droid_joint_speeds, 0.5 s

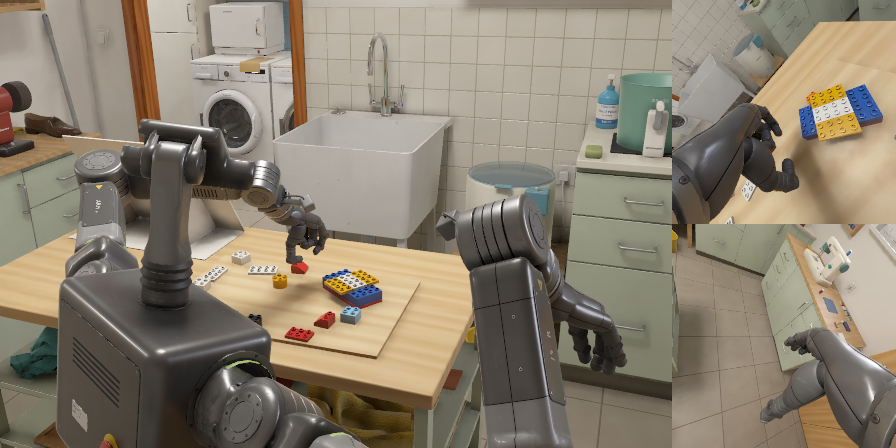R joints 145 89 -78 122 96 -111 42, 330 -406 232, 0 0 -100, 98 -20 0, 96, tips 15 -12 123, 21 106 124, 4 106 125, -13 107 122, -28 104 102. L joints 141 63 -122 114 74 -67 64, 530 304 77, 1 -1 -100, -98 -18 -1, 23, tips 16 -19 106, 17 -71 107, 6 -44 74, -10 -40 66, -22 -39 59. Torso joints 166. Base. Camera -296 -776 687, 60 71 -36, 76 -65 -3

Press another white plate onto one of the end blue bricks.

[0.00, 0.00, 0.00, 0.00, 0.00, 0.00, 0.00, 0.00, 0.000, 0.000, 0.000, 0.000, 0.000, 0.000, 0.000, 0.000, 0.000, 0.000, 0.000, 0.000, 0.000, 0.000, 0.000, 0.00, 0.32, -0.02, -0.12, -0.24, -0.46, 0.38, 0.78, 0.000, 0.000, 0.000, 0.000, -0.007, 0.002, 0.000, 0.000, 0.003, 0.000, 0.000, 0.003, 0.000, 0.001, 0.003, 0.000, 0.000, 0.000, 0.000]
